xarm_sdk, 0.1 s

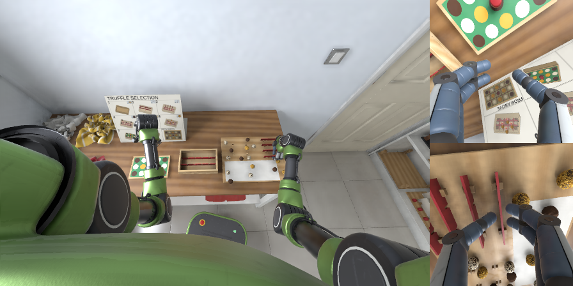R 580 -238 839, -11 -2 -99, -96 -25 11, 13, tips 0 -16 145, 12 15 147, -12 15 147. L 453 449 942, 0 0 -100, 39 92 0, 32, tips 0 25 145, 12 -24 146, -12 -24 147. Base. Camera 98 16 1709, 48 11 -87, 23 -97 0
right.set_servo_cartesian([580.4, -237.8, 838.6, 173.8, 0.2, -75.3])
right.set_gripper_position(91)
right.move_thumb(0.0, -15.8, 145.4)
right.move_index(11.5, 14.8, 146.7)
right.move_middle(-11.5, 14.8, 146.7)
left.set_servo_cartesian([452.6, 449.0, 942.3, -179.9, -0.1, 156.8])
left.set_gripper_position(212)
left.move_thumb(0.0, 24.9, 145.3)
left.move_index(11.5, -23.6, 146.2)
left.move_middle(-11.5, -23.7, 146.6)
base.move(0.0, 0.0, 0.0)

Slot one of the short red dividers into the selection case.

right.set_servo_cartesian([580.7, -238.2, 833.8, 173.9, 0.2, -75.3])
right.set_gripper_position(92)
right.move_thumb(0.0, -15.6, 145.9)
right.move_index(11.5, 15.2, 146.9)
right.move_middle(-11.5, 15.2, 146.9)
left.set_servo_cartesian([452.5, 449.0, 942.3, -179.9, -0.1, 156.8])
left.set_gripper_position(215)
left.move_thumb(0.0, 25.2, 145.3)
left.move_index(11.5, -23.0, 146.2)
left.move_middle(-11.5, -24.1, 146.7)
base.move(0.0, 0.1, 0.0)
